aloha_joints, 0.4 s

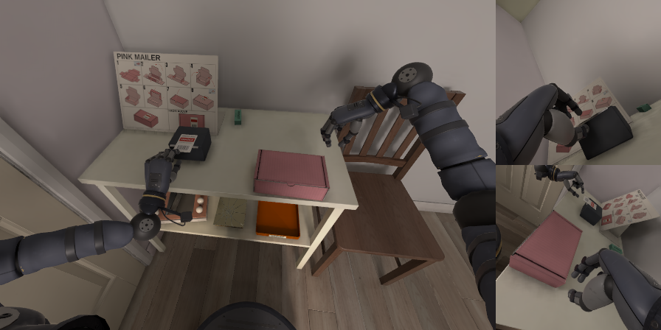R joints 67 34 -40 70 90 -95 -54, 608 -213 888, -1 0 -100, 13 99 0, 20, tips 15 30 124, 24 65 126, 6 64 125, -10 40 66, -21 39 60. L joints 27 66 -69 118 -71 -66 123, 540 277 839, 94 0 -33, -33 0 -94, 9, tips 15 -29 124, 15 -64 125, 6 -44 74, -10 -40 66, -22 -39 60. Torso joints 561. Base. Head 6 47. Camera 129 8 1272, 68 7 -73, 10 -99 0
[0.468, 1.144, -1.200, 2.060, -1.247, -1.151, 2.147, 0.10, 0.015, -0.029, 0.124, 0.015, -0.064, 0.125, 0.006, -0.044, 0.074, -0.010, -0.040, 0.066, -0.022, -0.039, 0.060, 1.170, 0.597, -0.707, 1.215, 1.564, -1.650, -0.944, 0.21, 0.015, 0.030, 0.124, 0.024, 0.065, 0.126, 0.006, 0.064, 0.125, -0.010, 0.040, 0.066, -0.021, 0.039, 0.060, 0.561, 0.000, 0.000, 0.000, 0.103, 0.820]

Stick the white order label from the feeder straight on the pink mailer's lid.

[0.515, 1.091, -1.172, 1.986, -1.193, -1.085, 2.129, 0.10, 0.015, -0.029, 0.124, 0.015, -0.064, 0.125, 0.006, -0.044, 0.074, -0.010, -0.040, 0.067, -0.021, -0.039, 0.060, 1.168, 0.599, -0.706, 1.219, 1.564, -1.648, -0.943, 0.21, 0.015, 0.030, 0.125, 0.024, 0.065, 0.126, 0.006, 0.064, 0.125, -0.010, 0.040, 0.067, -0.021, 0.039, 0.060, 0.561, 0.000, 0.000, 0.000, 0.102, 0.820]
